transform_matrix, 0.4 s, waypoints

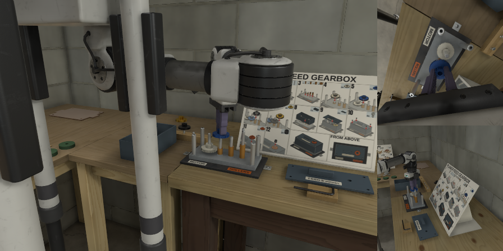R 507 -178 106, 0 1 -100, 76 65 1, 19. Base. Camera -321 -452 399, 86 41 -31, 42 -91 -1
matrix: -0.646 0.763 0.003 0.507 0.763 0.646 0.008 -0.178 0.004 0.008 -1.000 0.106; gripper: 0.019
base: 0.000 0.000 0.000

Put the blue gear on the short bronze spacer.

matrix: -0.653 0.758 0.003 0.507 0.758 0.652 0.008 -0.178 0.004 0.008 -1.000 0.085; gripper: 0.000
